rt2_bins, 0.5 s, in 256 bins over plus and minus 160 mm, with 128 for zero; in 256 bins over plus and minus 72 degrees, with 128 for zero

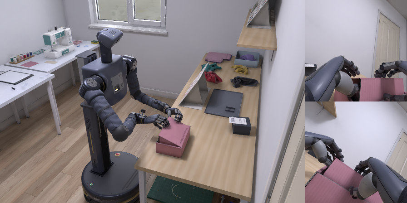R 466 -5 111, 81 9 -58, 58 6 81, 41, tips 14 19 124, 21 75 126, 4 75 125, -13 74 122, -27 71 109. L 499 71 118, 42 -86 -30, -73 -13 -67, 23, tips 13 -25 124, 21 -61 125, 4 -65 125, -12 -69 122, -27 -64 109. Base. Camera 995 -1278 1085, -38 78 -50, 90 43 -1

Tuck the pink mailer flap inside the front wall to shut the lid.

0 128 128 128 128 128 128 153 128 128 128 128 128 128 128 128 128 128 128 128 128 128 128 125 158 129 128 128 128 227 127 121 126 128 131 127 128 129 127 128 134 128 128 132 128 128 128 128
